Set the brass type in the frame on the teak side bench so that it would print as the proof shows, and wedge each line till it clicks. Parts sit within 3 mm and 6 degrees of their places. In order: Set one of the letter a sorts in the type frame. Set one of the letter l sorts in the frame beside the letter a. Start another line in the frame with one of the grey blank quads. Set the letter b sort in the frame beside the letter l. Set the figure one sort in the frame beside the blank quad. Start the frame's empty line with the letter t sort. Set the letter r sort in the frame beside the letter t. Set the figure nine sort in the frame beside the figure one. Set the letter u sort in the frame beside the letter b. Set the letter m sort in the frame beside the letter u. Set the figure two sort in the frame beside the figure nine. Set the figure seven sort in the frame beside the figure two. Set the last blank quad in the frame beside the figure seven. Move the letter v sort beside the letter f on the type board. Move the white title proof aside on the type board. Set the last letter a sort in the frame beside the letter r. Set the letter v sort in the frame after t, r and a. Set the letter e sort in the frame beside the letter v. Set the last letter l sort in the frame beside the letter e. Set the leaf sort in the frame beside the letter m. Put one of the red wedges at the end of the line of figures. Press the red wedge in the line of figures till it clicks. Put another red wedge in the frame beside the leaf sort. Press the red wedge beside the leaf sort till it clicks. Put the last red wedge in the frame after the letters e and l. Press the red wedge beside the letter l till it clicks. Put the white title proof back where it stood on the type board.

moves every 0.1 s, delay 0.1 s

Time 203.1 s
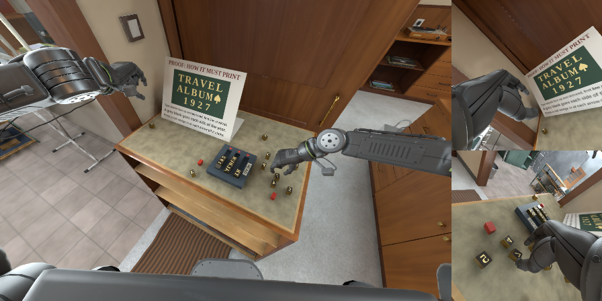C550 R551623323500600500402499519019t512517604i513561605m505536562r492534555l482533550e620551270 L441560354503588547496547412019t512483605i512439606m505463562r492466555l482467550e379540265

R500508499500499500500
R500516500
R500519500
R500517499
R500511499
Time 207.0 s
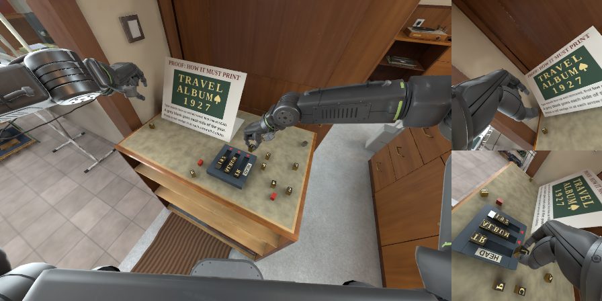C550 R521608344507599490430512571005t513526604i513549605m505538552r491535547l482535543e592532293 L441560354503588547496547412019t512483605i512439606m505463562r492466555l482467550e379540265

R445500522504525499500
R445505518505525500500
R446509516505525501500e443512521
R448514512506525501500e449526520
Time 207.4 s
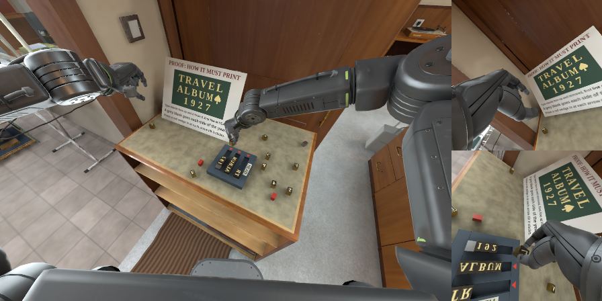C550 R504609351506600492453510587005t513526604i513549605m505538552r491535547l482535543e572530301 L441561354503588547496547412019t512483605i512439606m505463562r492466555l482467550e380540265

R450518509506525502500e455539519
R455523506506525503500e458541515
R461526503506524503500e459539511
R470528501505523503500e461533507
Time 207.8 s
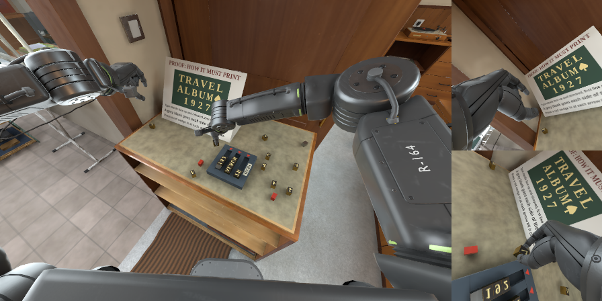C550 R488616354502600496478504597005t513526604i513549605m505538552r491535547l482535543e558541306 L441561354503588547496547412019t512483605i512439606m505463562r492466555l482467550e380540265

R479526499504520502500e469530504
R489519498503514501500e480522502
hold
R499504498
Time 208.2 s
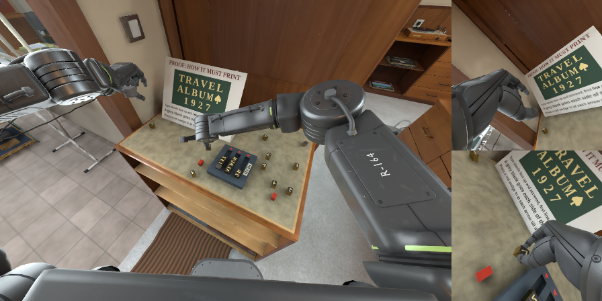C550 R483623354500600500496500600005t513526604i513549605m505538552r491535547l482535543e550549307 L441560354503588547496547412019t512483605i512439606m505463562r492466555l482467550e380540265

hold
hold
hold
R501510498501500501500
R502520498502500502500
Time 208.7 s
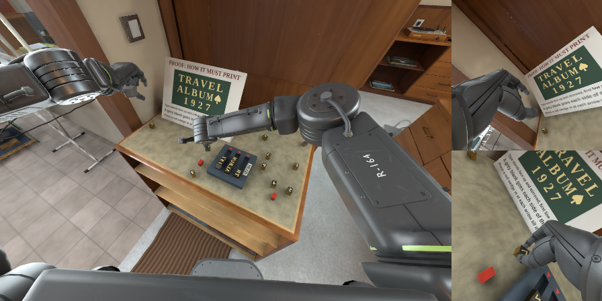C550 R482623354500600500496500600005t513526604i513549605m505538552r491535547l482535543e550549307 L441560354503588547496547412019t512483605i512439606m505463562r492466555l482467550e380540265

R502523498
R502518499t502511497i502490497r500501500e501519501
R501510499t501504499i501497499r500501500e502513500
R501504499t500499500i500501500r500499500e502508500
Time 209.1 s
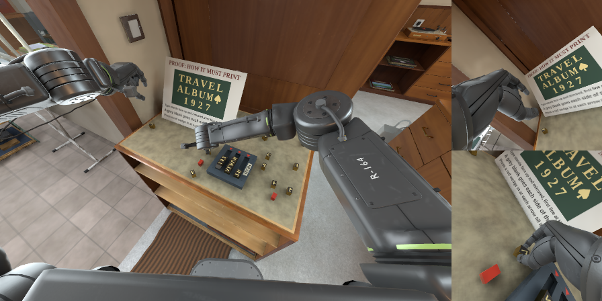C550 R483630354499600502496498600005t513526604i513550606m505538552r492536547l482535543e550555307 L441560354503588547496547412019t512483605i512439606m505463562r492466555l482467550e380540265

Rr500499500e501503500
Rt499498500i499502500
Rt500498500i500502500
Rt500494500i500507500m500500501r500500501l500500501
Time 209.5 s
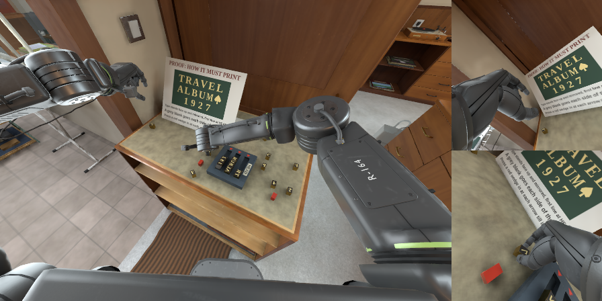C550 R483631354499600502496498600009t513524604i513552606m505538552r492535547l482535543e550556308 L441561354503588547496547412019t512483605i512439606m505463562r492466555l482467550e380540265

Rt500492500i500509500m500500502r500499503l500499501
Rt500495500m500499506l500499503
Rt500498500m500500505r500499506l501498505
Rm500500505
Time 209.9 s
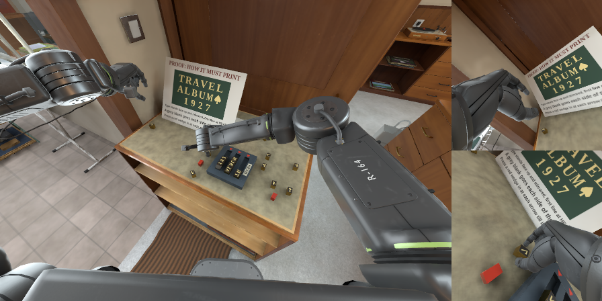C550 R483631354498600502496498600019t513517604i513560606m505537556r492534550l482534545e550556308 L441561354503588547496547412019t512483605i512439606m505463562r492466555l482467550e380540265

Rm500500505l500500503
R501498499m500499504r500500502l500500501
R501492499l500500501
R501486499r500500501l500500501
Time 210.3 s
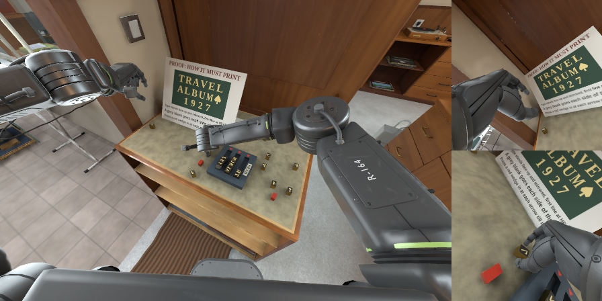C550 R483631354499600502496498600019t513517604i513561606m505537562r492534554l482533548e550555308 L441561354503588547496547412019t512483605i512439606m505463562r492466555l482467550e380540265

R501480499r500500501l500500501
R501478499500499501500
R501483499500492500500
R501489499499485499500e508492500
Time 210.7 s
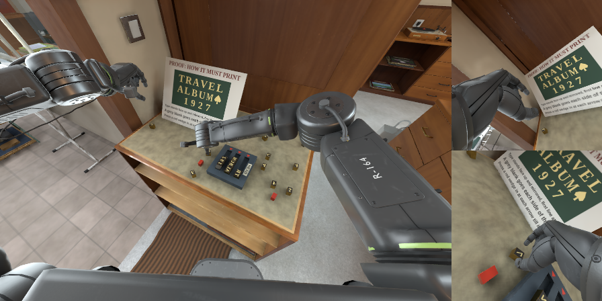C550 R483625354498600502496498600019t513517604i513561606m505536562r492534555l482533549e552552308 L441561354503588547496547412019t512483605i512439606m505463562r492466555l482467550e380540265

R501495499498480499500e510495500
R500498499497477498500e509497500
R500499499497477498500
R501499500498476498500
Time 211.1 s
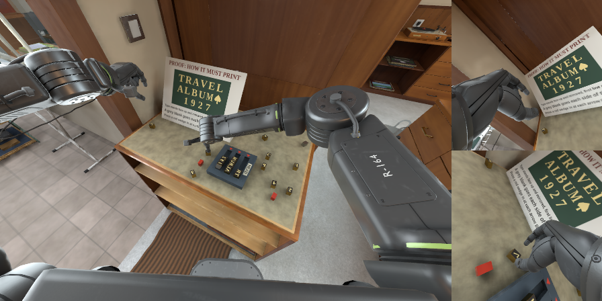C550 R482623354500600499474501597019t513517604i513561606m505536562r492534555l482533550e556550307 L441560354503588547496547412019t512483605i512439606m505463562r492466555l482467550e380540265

R501500499498476499500
R501499499497476500500
R501499499497477500500
R501499499498477500500e506504500
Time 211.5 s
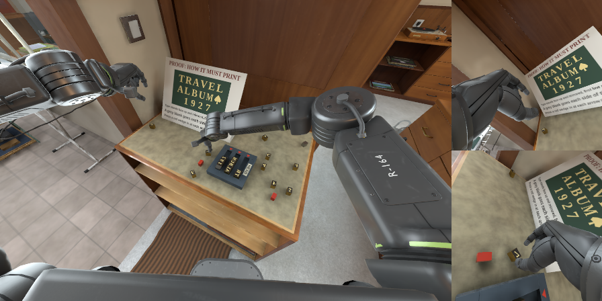C550 R483623354502600496450504586019t513517604i513561606m505536562r492534555l482533550e559551307 L441561354503588547496547412019t512483605i512439606m505463562r492466555l482467550e380540265

R501499499499477500500
R501499498499476501500
R501499498499476501500
R501499498499476502500
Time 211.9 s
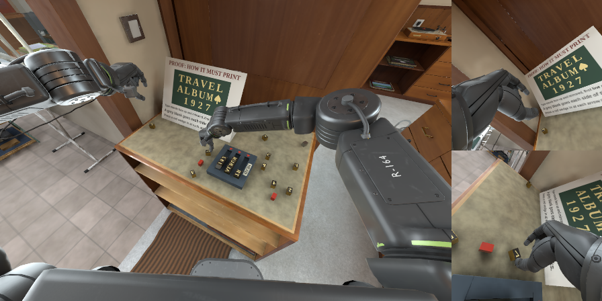C550 R483623354504600495429506570019t513517604i513561606m505536562r492534555l482533550e561553307 L441561354503588547496547412019t512483605i512439606m505463562r492466555l482467550e380540265

R501499498500476502500
R501499499500476502500
R502499499501476502500e501518500
R502499498501476502500
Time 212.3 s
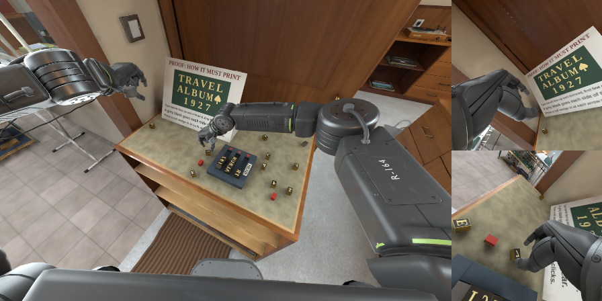C550 R482623354503600495413505549019t513517604i513561606m505536562r492534555l482533550e563559307 L441560354503588547496547412019t512483605i512439606m505463562r492466555l482467550e380540265

R501499498502476503500
R501499498502476503500
R501499499502476503500
R501499499502476502500
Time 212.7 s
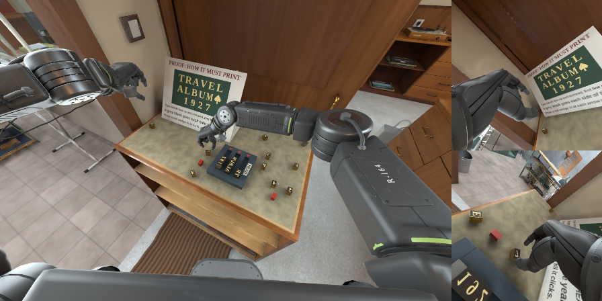C550 R482623354501600498403502525019t513517604i513561606m505536562r492534555l482533550e563564307 L441560354503588547496547412019t512483605i512439606m505463562r492466555l482467550e380540265

R501501499502476502500
R501501499502478501500
R501502498501484501500
hold
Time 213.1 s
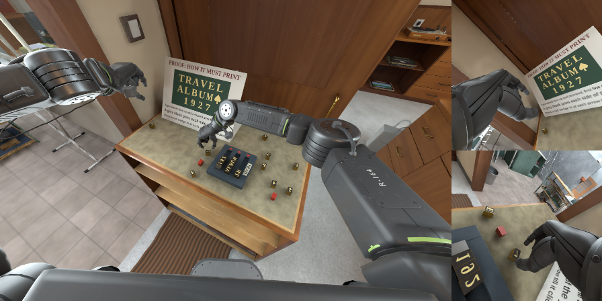C550 R482623354500600500400500499019t513517604i513561606m505536562r492534555l482533550e559569306 L441560354503588547496547412019t512483605i512439606m505463562r492466555l482467550e380540265

hold
hold
hold
hold
R501508499
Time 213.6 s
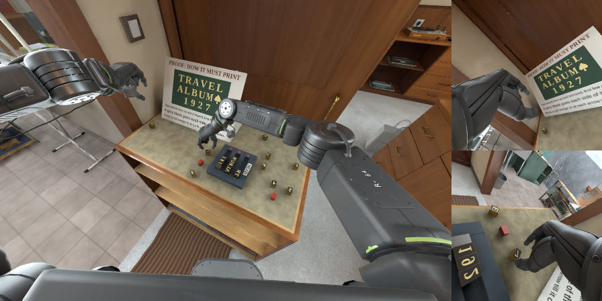C550 R482623354499600500400499494019t513517604i513561606m505536562r492534555l482533550e558569306 L441560354503588547496547412019t512483605i512439606m505463562r492466555l482467550e380540265

R500516499501501499500
R500519498
R500517498e494506499
hold
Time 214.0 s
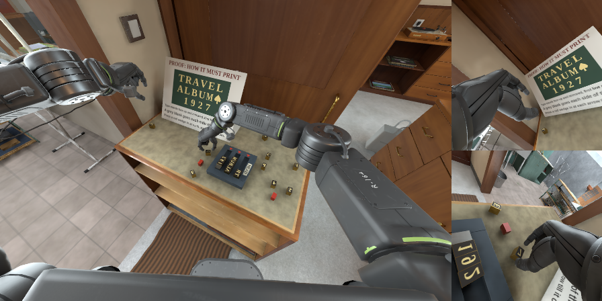C550 R482628354500600500400500495019t513517604i513561606m505536562r492534555l482533550e557572306 L441560354503588547496547412019t512483605i512439606m505463562r492466555l482467550e380540265

R501505499
hold
Rt500502500i500498500
Rt500505500i500494499
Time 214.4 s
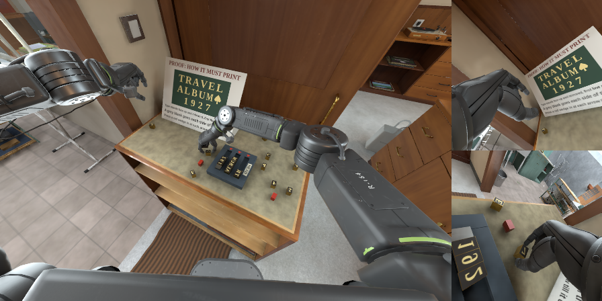C550 R482630354500600500400500495019t513517604i513561606m505536562r492534555l482533550e557572306 L441561354503588547496547412019t512483605i512439606m505463562r492466555l482467550e380540265

Rt500502500i500497500
Rt500504500i500495500
Rt500504500i500496500
Ri500495500
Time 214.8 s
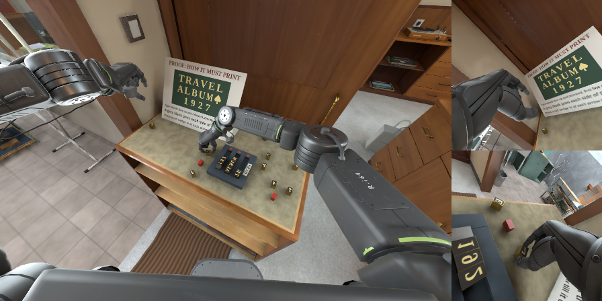C550 R482630354500600500400500495013t513521604i513556606m505536562r492534555l482533550e557572306 L441561354503588547496547412019t512483605i512439606m505463562r492466555l482467550e380540265

Rt500504500
Rt500504499i500495499
Rt500509497i501489496m500500498r500500498l501500499
Rt501514495i502485494m500500497l501500498
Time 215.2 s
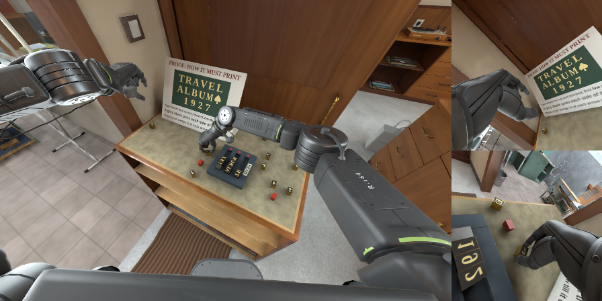C550 R482630354500600501400500495010t513523604i513554605m506536562r492534555l482533549e557572306 L441561354503588547496547412019t512483605i512439606m505463562r492466555l482467550e380540265

R501498499r500500497
R501493498t501516496i502486496m500500497l500500498
R501486498r500500498l500500498
R502478498t501515496m500500497r500500498
